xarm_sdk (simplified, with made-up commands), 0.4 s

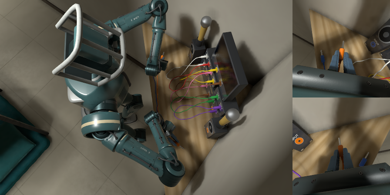R 359 -270 881, 53 -54 -65, -70 -71 1, 13. L 347 228 925, 32 69 -65, 90 -43 -1, 13. Base. Camera 247 -410 1981, -1 35 -94, 99 -10 -5
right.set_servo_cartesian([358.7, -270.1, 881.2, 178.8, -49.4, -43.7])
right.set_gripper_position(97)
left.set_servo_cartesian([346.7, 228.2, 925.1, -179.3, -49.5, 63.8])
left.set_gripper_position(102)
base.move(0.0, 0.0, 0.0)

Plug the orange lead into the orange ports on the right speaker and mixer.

right.set_servo_cartesian([398.8, -253.1, 878.9, 178.6, -49.3, -26.8])
right.set_gripper_position(0)
left.set_servo_cartesian([370.4, 163.7, 953.4, -179.2, -49.6, 46.9])
left.set_gripper_position(0)
